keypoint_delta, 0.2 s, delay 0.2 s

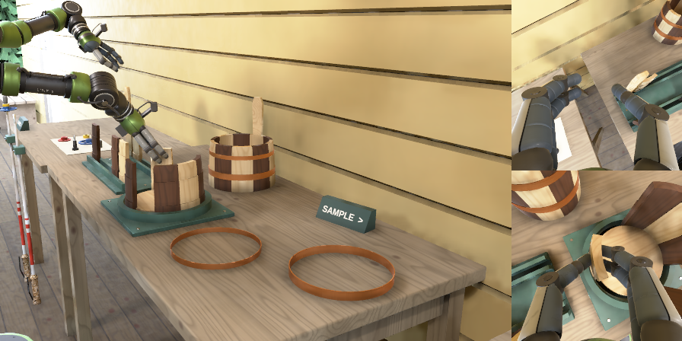R -261 353 1401, 61 79 1, 16 -11 -98, 6, tips 0 -13 144, 12 10 146, -12 9 146. L -498 151 1910, 69 70 17, 4 21 -98, 43, tips 0 31 146, 12 -30 147, -12 -30 147. Base. Camera 481, 0 27 96, 100 0 0

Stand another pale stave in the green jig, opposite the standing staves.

R500501500500499495499500504t500499500i500501500m500501500 L500500500500501496500499505t500500500i500500500m500500500 B500500500
